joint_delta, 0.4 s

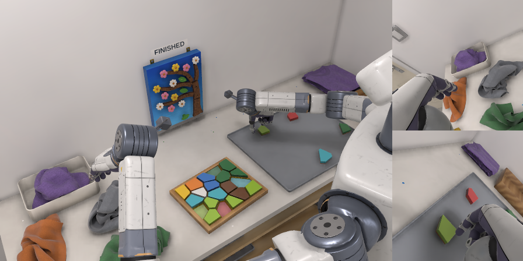R joints 48 41 -55 78 27 -109 120, 569 -415 67, 0 -2 -100, -12 -99 2, 30, tips 15 16 124, 15 78 125, 6 43 74, -10 40 66, -22 39 60. L joints 66 53 -40 110 59 -97 40, 564 284 358, 0 0 -100, -100 0 0, 96, tips 15 12 123, 21 -106 124, 4 -106 125, -12 -107 122, -28 -104 102. Torso joints 748. Base. Camera 13 650 1028, 49 -59 -63, -79 -61 -5

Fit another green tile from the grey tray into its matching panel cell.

R506481541366507515537500t500500500i500500500m500500499r500500500l500500500 L499501500500500501499500 B500500500
